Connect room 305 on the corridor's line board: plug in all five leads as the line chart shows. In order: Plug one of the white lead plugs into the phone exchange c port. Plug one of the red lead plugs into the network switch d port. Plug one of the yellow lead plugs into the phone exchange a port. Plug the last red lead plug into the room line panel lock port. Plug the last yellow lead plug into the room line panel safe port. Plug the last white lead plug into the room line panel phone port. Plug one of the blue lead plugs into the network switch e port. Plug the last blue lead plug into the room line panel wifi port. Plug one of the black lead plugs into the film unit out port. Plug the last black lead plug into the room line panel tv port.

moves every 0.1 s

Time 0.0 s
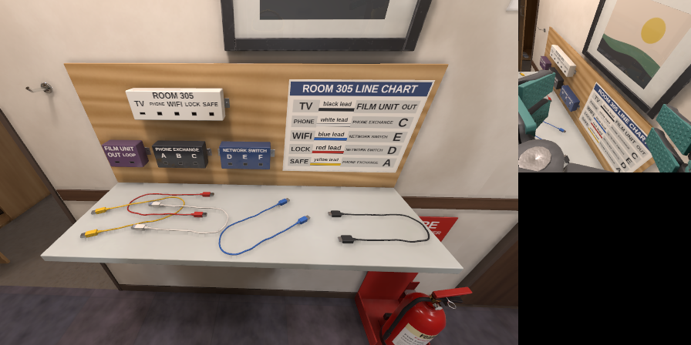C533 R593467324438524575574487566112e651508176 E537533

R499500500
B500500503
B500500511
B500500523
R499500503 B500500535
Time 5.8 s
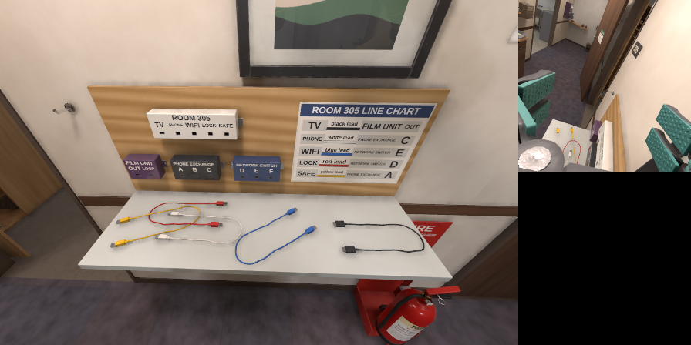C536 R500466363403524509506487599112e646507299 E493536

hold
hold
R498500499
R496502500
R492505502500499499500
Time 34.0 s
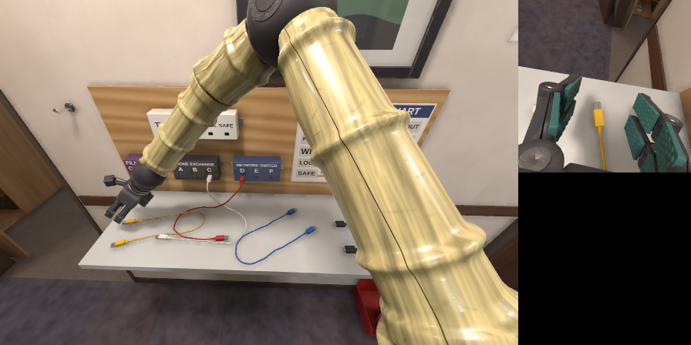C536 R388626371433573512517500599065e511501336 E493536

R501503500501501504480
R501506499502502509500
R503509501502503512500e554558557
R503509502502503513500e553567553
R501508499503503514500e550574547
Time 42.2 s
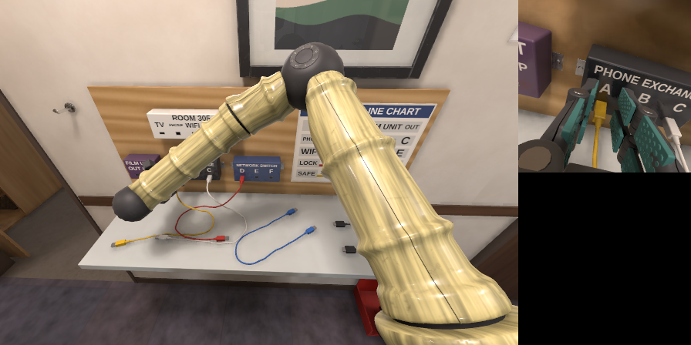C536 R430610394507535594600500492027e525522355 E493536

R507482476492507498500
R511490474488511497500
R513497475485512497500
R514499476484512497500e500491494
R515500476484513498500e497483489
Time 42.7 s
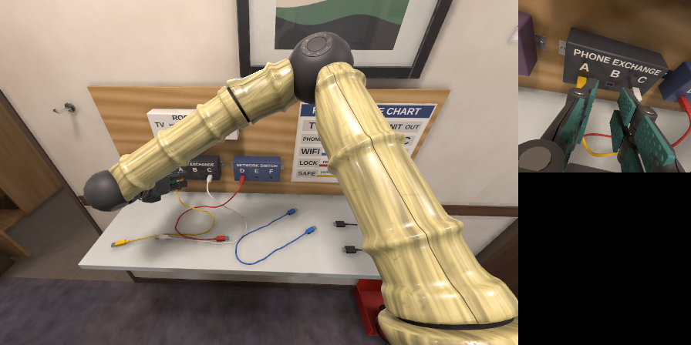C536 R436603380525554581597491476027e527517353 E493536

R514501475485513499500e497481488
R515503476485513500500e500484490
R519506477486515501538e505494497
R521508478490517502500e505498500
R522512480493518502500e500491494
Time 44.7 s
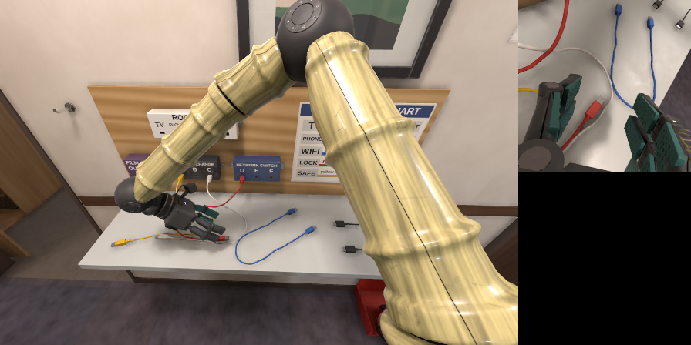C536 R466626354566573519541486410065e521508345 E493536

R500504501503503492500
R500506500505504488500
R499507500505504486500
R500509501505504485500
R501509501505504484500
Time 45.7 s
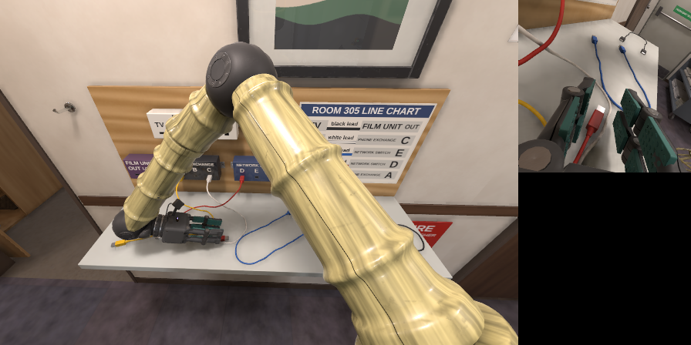C536 R466634355591537518525486404035e493523342 E493536

R500510500e495511503
hold
R500502500500500500500
hold
hold
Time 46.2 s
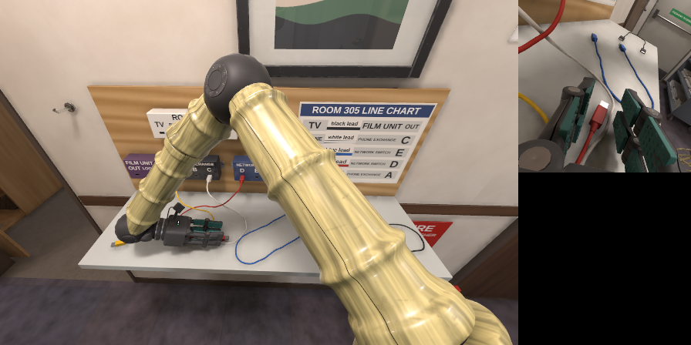C536 R466637355592534517523485404035e492525343 E493536

R501500500
R501500500500500500465
hold
R500500500
hold
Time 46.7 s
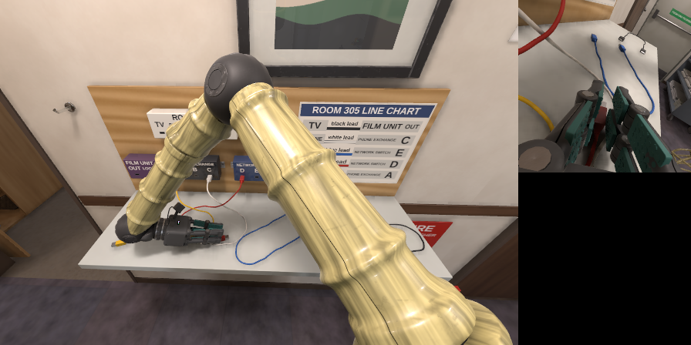C536 R466637355592534517523485404014e492525343 E493536

R501499500
R500487501500499501500
R500472502500497502500
R500462504499493505500e517463488
R500461506498489508500e517452477
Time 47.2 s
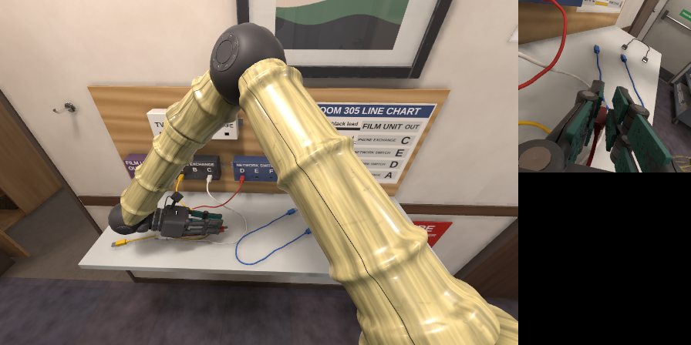C536 R466625356589540524532486406014e496516340 E493536

R498465508498486510500e521453477
R498470509498484510500
R498472510498483509500
R499472511498483508500
R498470511498483507500
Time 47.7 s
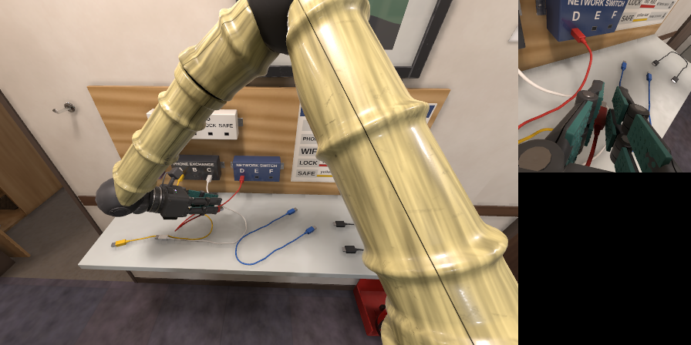C536 R466608362570555546560490421014e511496332 E493536

R497468511498482505500
R497468512499481504500
R496468512500481503500
R495468511502481502500e532482491
R496469510504481501500e530484490
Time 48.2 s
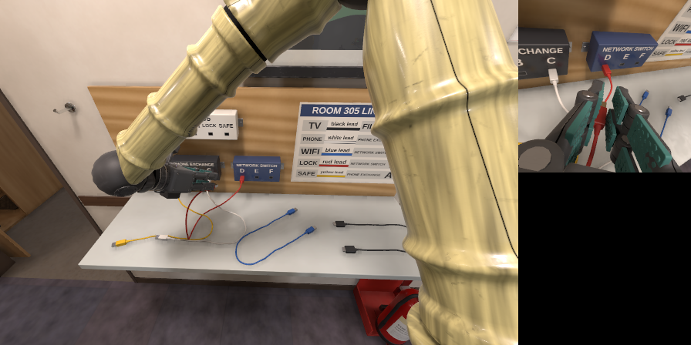C536 R463591368546558567584494447014e530484327 E493536

R496469510505482500500
R496470509506482499500
R496471508507482499500e530492495
R496472508509483499500e530494496
R497474508510484500500e525492492
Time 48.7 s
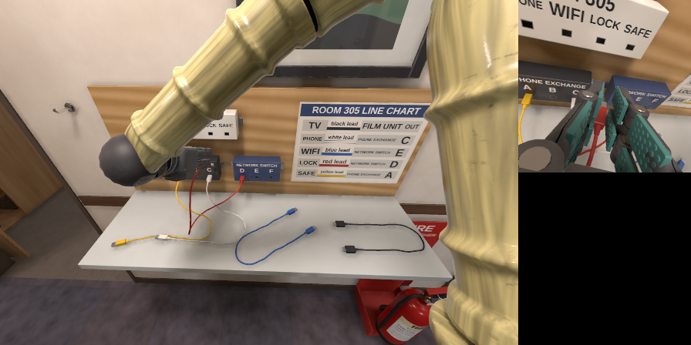C536 R461575373522548585597498477014e545478322 E493536

R497476507511485500500
R497482509510486500500
R498491513508489500500
R500501515505493501500
R500507513
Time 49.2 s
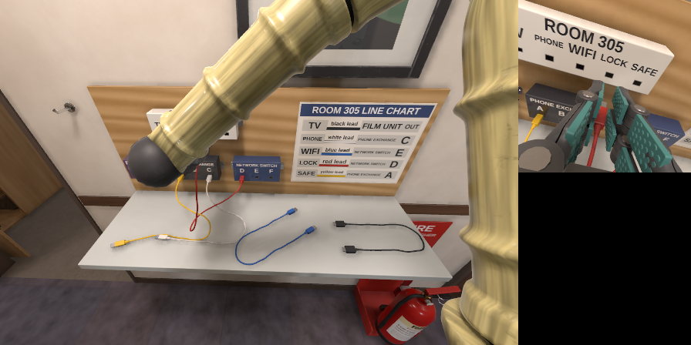C536 R460570379504535593600501496014e553476320 E493536

R500505507501499500500
R500502502
hold
hold
hold
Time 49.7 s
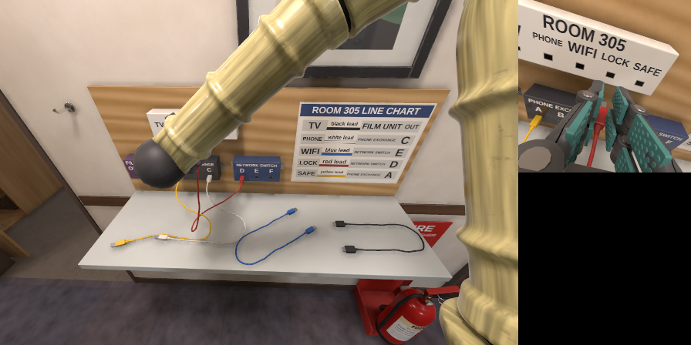C536 R460571380503535594600500496014e553477321 E493536

R501495507500499500500
R502491515
R503489519500499500500
R503491518500498500500
R502493514
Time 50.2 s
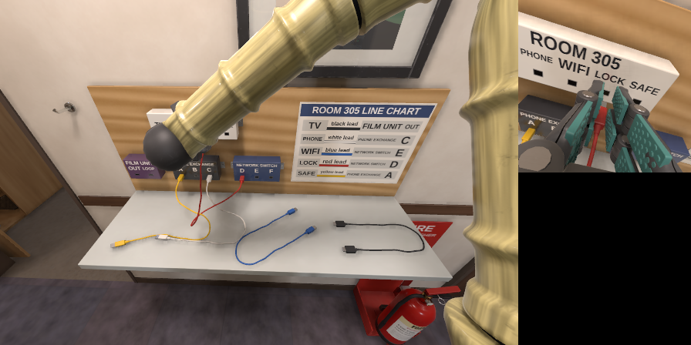C536 R461567388502535594600500498014e558477322 E493536

R501496510
R501498509
R500499509501500500500
R500499508
R500500507
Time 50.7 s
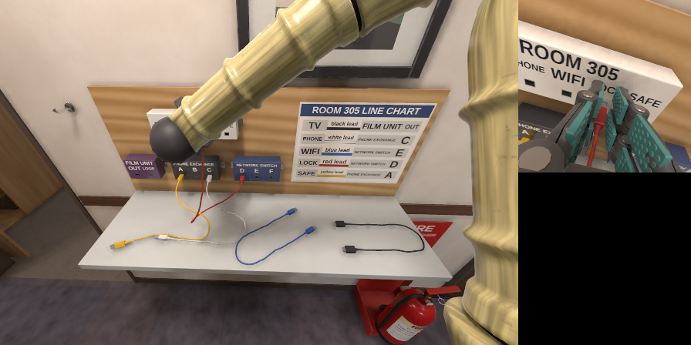C536 R462566393501534594600500499014e560479323 E493536

R500500505
hold
hold
hold
R501500507501500500500
R501500511502500500500
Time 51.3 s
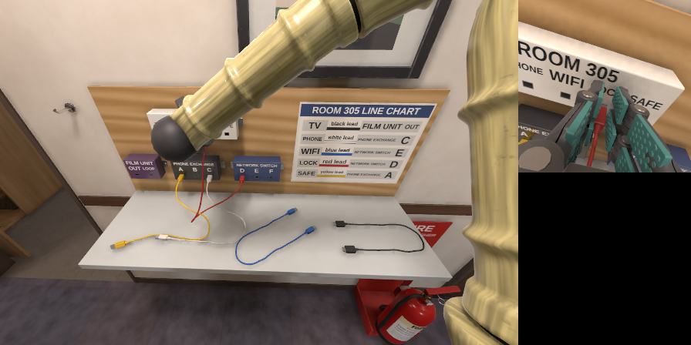C536 R462566394501534594600500499014e560479324 E493536

R501500513503500500500
R501500512
R501500511503500499500
R502500510
R501500504501500500500
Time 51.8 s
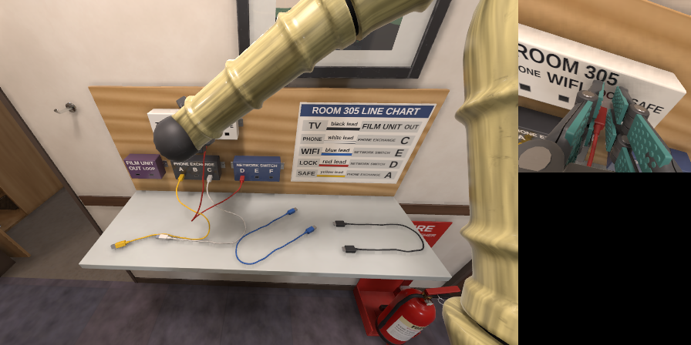C536 R462566396501533594600500499014e560480325 E493536

R501500499
R501500498
hold
hold
R500500499
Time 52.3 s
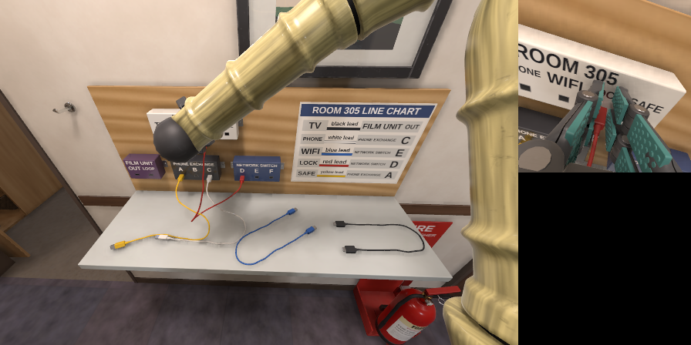C536 R462566395500533595600501499014e560479324 E493536

R500500499499501499513
hold
R500500499500500500500
R500500499
R499495494499499500500
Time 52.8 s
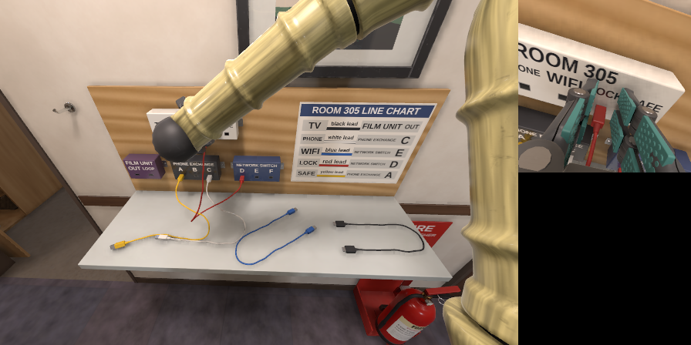C536 R462566395501533594600500499027e560479324 E493536

R496487485498498500500
R491487473496496500500e506489485
R485498461492492499500
R479509455488489499500
R477516456487488499500
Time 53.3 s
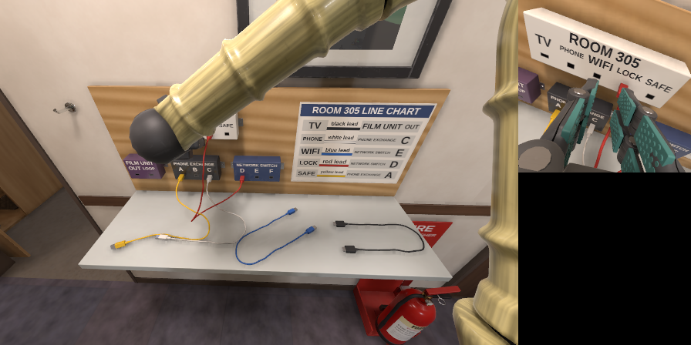C536 R455565377489546588599500512027e563476319 E493536

R476520458487487498500
R474522459487485497500
R472523462488484497500
R471525466490484497500
R469526471491483497500
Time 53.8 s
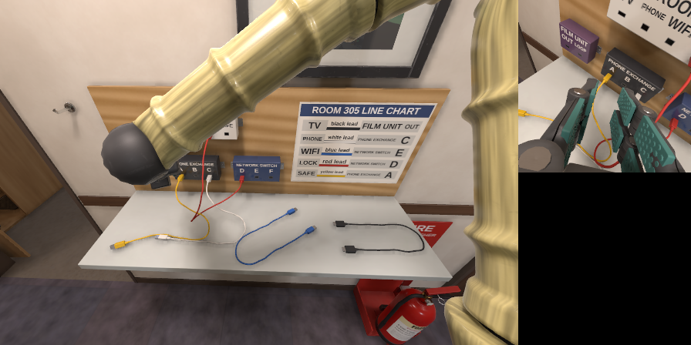C536 R440577356470564571592499539027e561479324 E493536

R467528476493482497500
R467528483495482498500
R467529490496481498500
R467530495498481499500
R468531498499481500500
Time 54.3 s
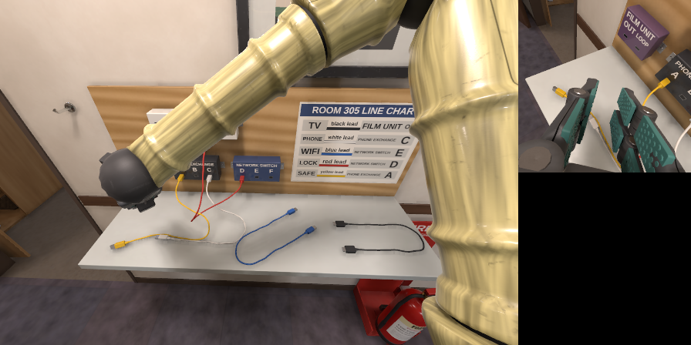C536 R424591349454570555576499565027e552489335 E493536

R468530500499481500500
R467529501499480500500
R467529500500480500538
R468530500500481500500
R468530499499481499500
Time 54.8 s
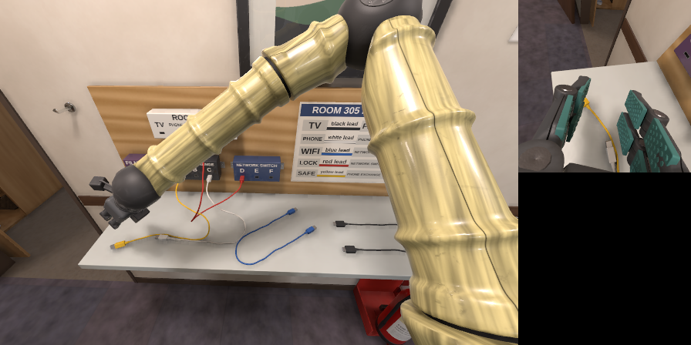C536 R407607349439571535549500587046e543503347 E493536

R467529499499481498500
R470529498499483498500e469511503
R475529498499486499500e470510501
R483526499500490499500e477511502
R491521500500494499500
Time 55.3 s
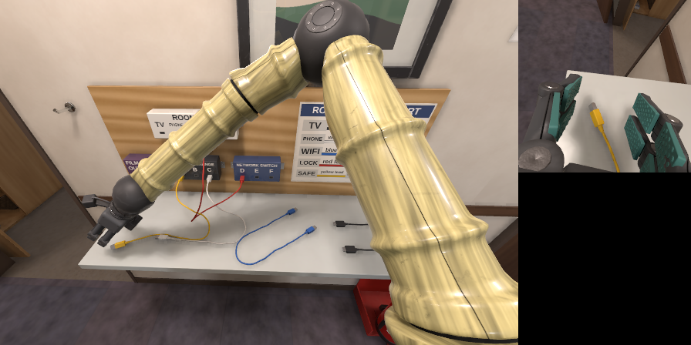C536 R393622348434573516524500597065e528509348 E493536

R496513500
R499505501
hold
hold
hold
R501503500501498505481
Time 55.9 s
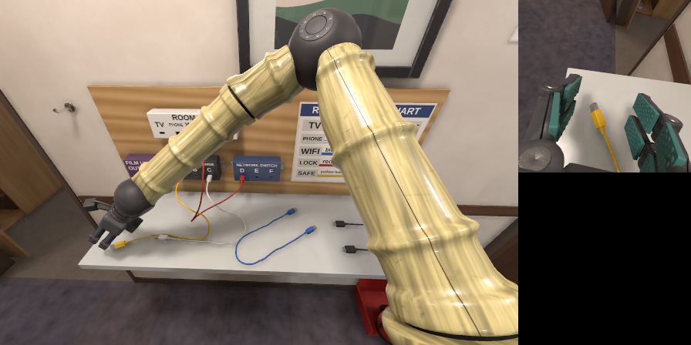C536 R392625348434573515521500598065e527511350 E493536

R502506500502497510500
R504510501502497514500e540572543
R503511500503496517500e539577537
R501511498504496519500e540584532
R503512499503496518500e539587525
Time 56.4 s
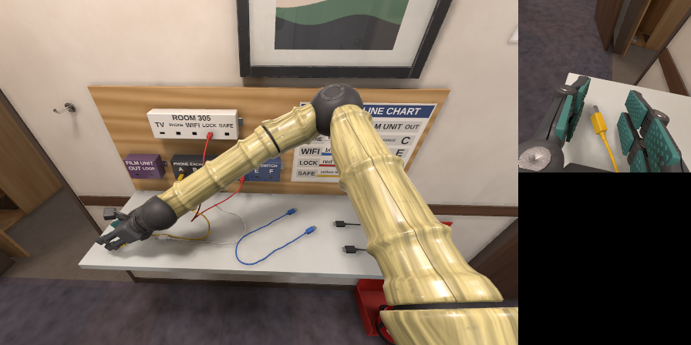C536 R393630347417554513515500599046e546546369 E493536

R504511500502496516500e534583517
R502510500501497513500e528577510
R501511499501498510500e521561505
R502514500501499506500e513545502
R501513499501499503500
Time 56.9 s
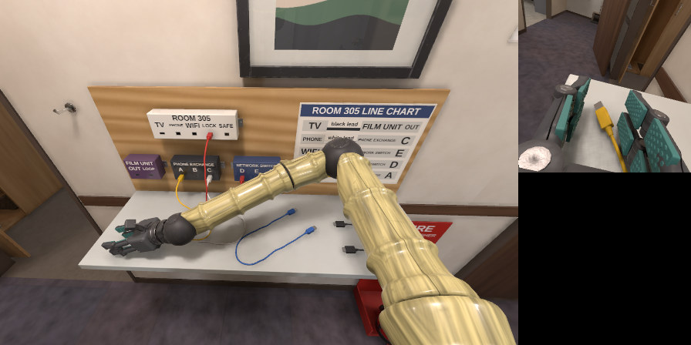C536 R394636347407536510511500599046e558580373 E493536

R499512498500499502500
R499506499
hold
hold
R499504500
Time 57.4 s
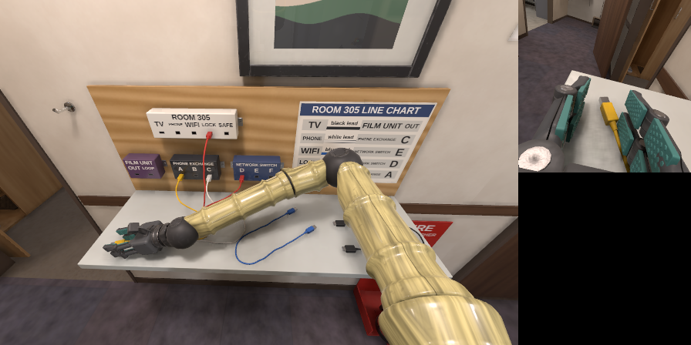C536 R394638347406533509510500600046e559586373 E493536

hold
R497502500
R495501501
hold
R497501500501500499460
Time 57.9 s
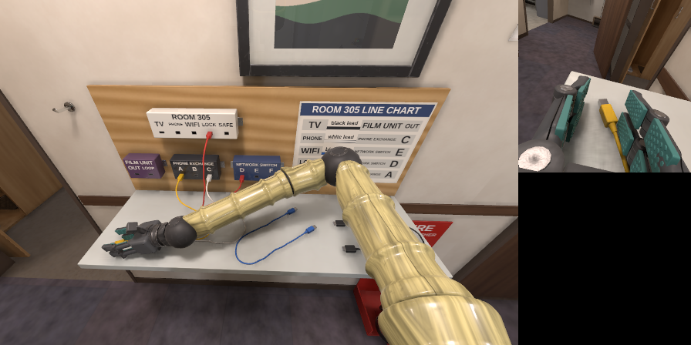C536 R393638347406534509510500600046e558585373 E493536

R499501500501500499460
R499501500500500500460
R499501501500500500469
hold
hold
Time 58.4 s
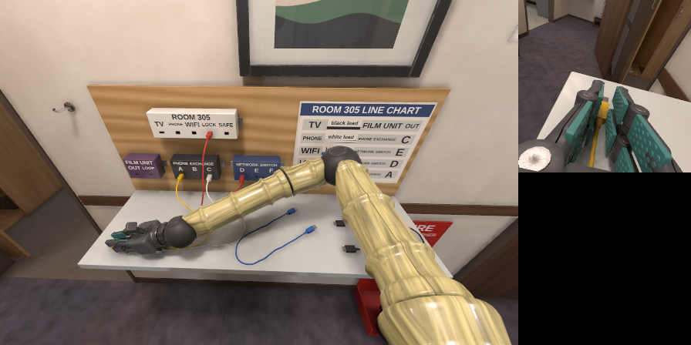C536 R392638347406534509509500600014e558584373 E493536

R500499500
R501488500500501499500
R504473499500503498500
R509459496500506496500
R515453493499509494500
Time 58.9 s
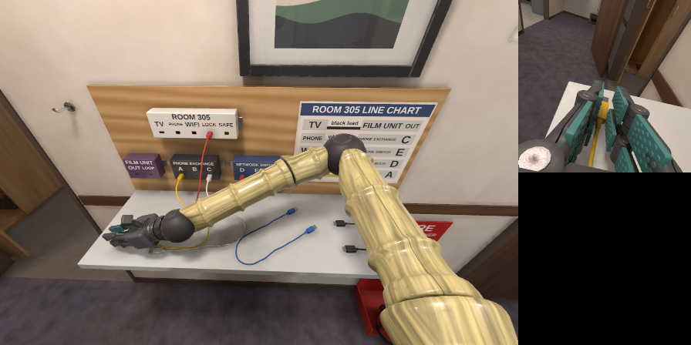C536 R394630347407536512512500599014e558571373 E493536

R521452492498512493500
R525453491498515491500
R528455493497517491500e499417477
R529456494497517491500e502422473
R530458497497518493500e506433472
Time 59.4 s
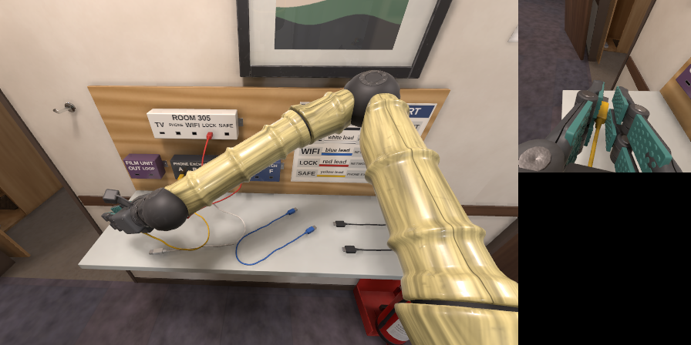C536 R407606343419548532537500593014e560531364 E493536

R532460500497518494500e509441471
R533461503497519495500
R534463505497519496500
R535467507498519497500
R536469510499520498500
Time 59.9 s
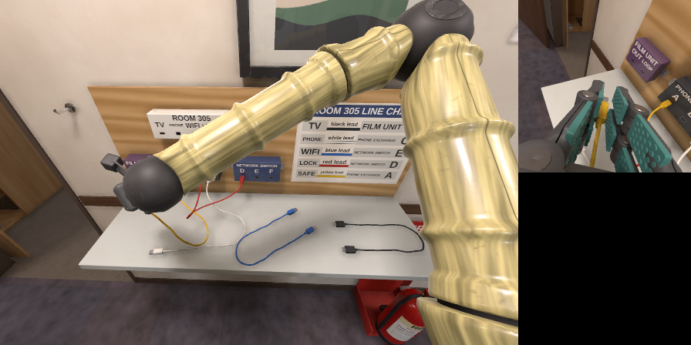C536 R427583345440557556568500573014e568506349 E493536

R536472514500520499500
R536475515501520500500
R536479517502520501500
R536482519503519502500
R535485522504519502500
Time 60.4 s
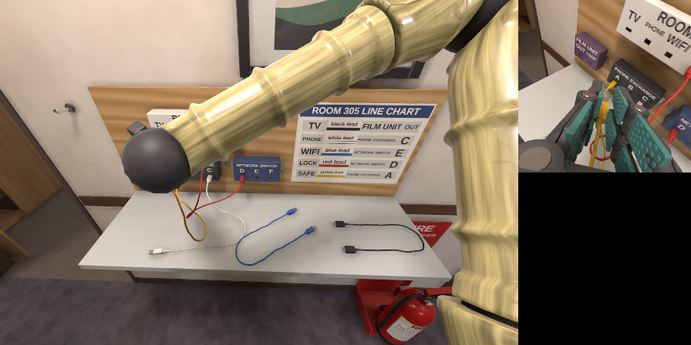C536 R446571353462555574589500545014e577496339 E493536

R535489524506519502500
R534492525507519502500
R533494525508519502500
R532497527509518501500
R531500528510517501500
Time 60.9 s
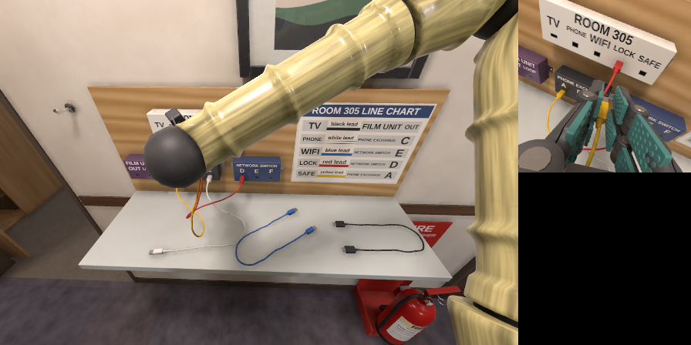C536 R465567367488543589599500514014e580492335 E493536

R526506529508514501500
R519510528506511500500
R511512522504507499500
R505511515
R502506507501501500500
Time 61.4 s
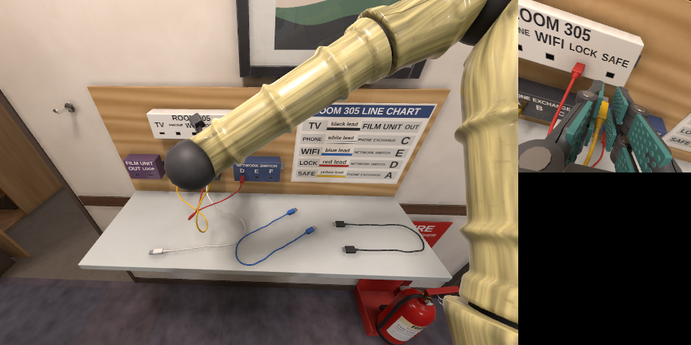C536 R474571379503535594600499497014e578494337 E493536

hold
hold
hold
R500496510500498500500
R502491519500497500500
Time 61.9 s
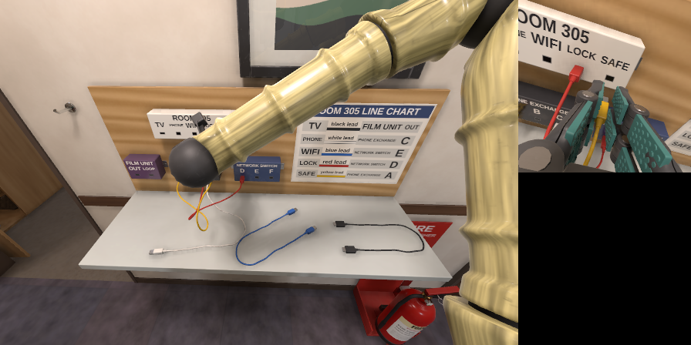C536 R474570383502534594600500498014e579495338 E493536

R503491520500497500500
R502493516500497500500
R500496513
R500498511
R500500510
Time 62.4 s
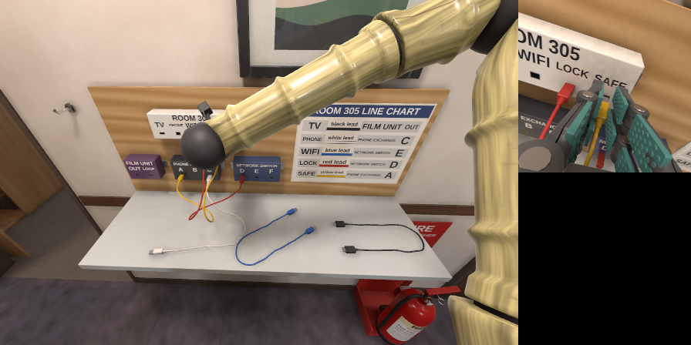C536 R475568391499534594600500501014e584496337 E493536

R500500509
R500500511501500500500
R500500513
R500500513502500501500
R500500513503500501500
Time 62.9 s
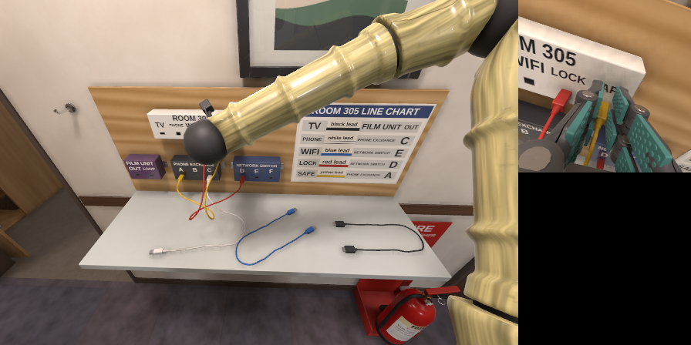C536 R475568394498534594600500502014e585498339 E493536

hold
hold
R500501504501500500500
R500501500
R500501499
